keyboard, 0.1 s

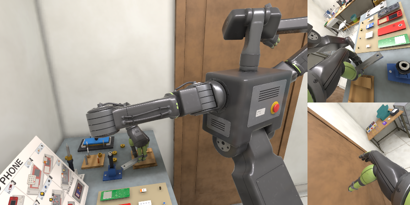R 585 -8 1036, 8 14 99, 97 20 -11, 96, tips 15 -12 123, 21 106 124, 4 106 125, -13 107 122, -28 104 102. L -84 497 707, 0 100 1, -65 -1 76, 16, tips 15 -32 124, 23 -64 125, 7 -63 125, -10 -42 57, -22 -42 51. Base. Camera 578, -1 32 95, 100 2 0

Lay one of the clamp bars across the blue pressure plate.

L> a11 r5 w7 q8 x14
